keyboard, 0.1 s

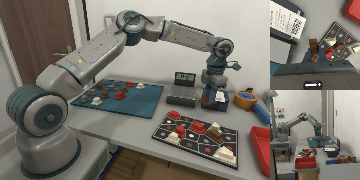R 323 341 621, -1 100 0, 14 0 -99, 24. Base. Camera 455, 0 43 90, 100 1 0

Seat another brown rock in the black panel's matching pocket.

> d11 f5 s20 e8 x24
